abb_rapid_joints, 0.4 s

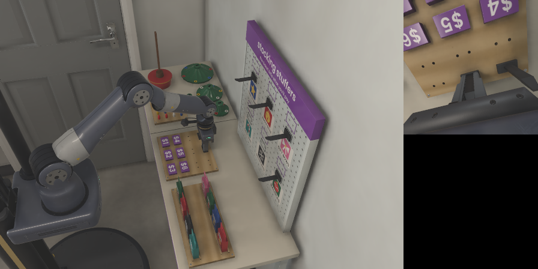R joints -17 67 55 0 59 19, 626 177 18, -1 0 -100, 2 100 0, 15. Torso joints 527. Base. Camera 334 -869 1177, 18 68 -71, 97 -26 0
MoveAbsJ [-17.3,66.6,54.6,-0.1,59.3,18.8], vmax, fine, tool0;
g_MoveTo 15.2;
Set_torso [527.0];
Set_base [0.0,0.0,0.0];

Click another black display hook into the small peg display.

MoveAbsJ [-17.2,61.6,58.7,-0.5,56.6,18.3], vmax, fine, tool0;
g_MoveTo 0.2;
Set_base [0.1,0.0,0.0];
